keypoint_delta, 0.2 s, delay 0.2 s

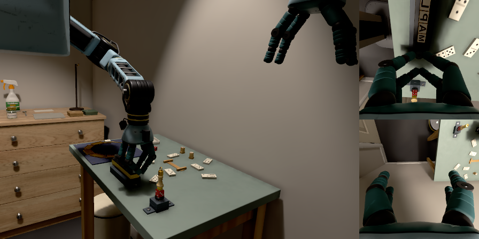R 229 -38 461, 0 100 0, -59 0 81, 112, tips 19 -66 131, 19 66 131, -19 66 131, -19 -66 131. L -105 285 666, 0 100 0, 74 0 67, 12, tips 19 14 130, 19 -14 130, -19 -5 127, -19 6 127. Base. Camera 343, 1 20 98, 100 -6 0

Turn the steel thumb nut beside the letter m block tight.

R500500500i500500500 L480500497494500471505500530t500490496i500515494m500506497r500494497 B500500500
